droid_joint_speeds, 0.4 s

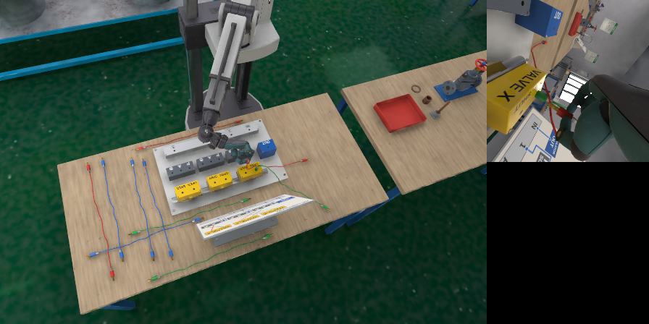R joints 33 76 124 -100 81 -1, 701 -171 994, 94 20 -28, -20 98 4, 0, tips 19 36 104, 19 58 104, 7 33 70, -8 29 64, -17 31 57. Torso joints 708. Base. Camera 1229 -518 2276, -38 23 -90, 35 93 9

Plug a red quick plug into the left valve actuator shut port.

[-0.02, 0.06, 0.121, -0.26, 0.26, -0.07, 1.00, -0.001, -0.005, 0.000, -0.002, 0.006, 0.006, 0.000, 0.000, -0.004, 0.000, 0.000, 0.000, 0.000, 0.000, 0.000, 0.000, 0.000, 0.000, 0.000]
